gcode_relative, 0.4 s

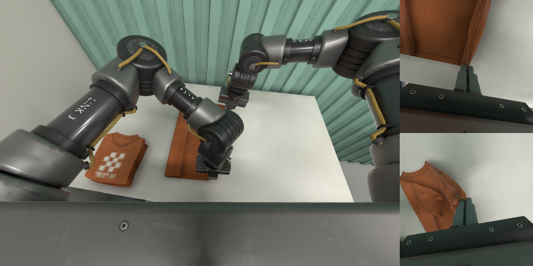R 565 -125 115, 19 7 -98, -19 -98 -11, 2. L 286 -45 57, -1 -2 -100, -8 -100 2, 3. Base. Head 0 58. Camera 119 0 621, 53 0 -85, 0 -100 0

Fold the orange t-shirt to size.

T1 G91 G1 X-0.4 Y-11.4 Z-12.9 A1.6 B-0.1 C-2.8 S4.4
T2 G91 G1 X-0.6 Y-4.4 Z-1.6 A0.8 B-0.5 C0.0 S4.7
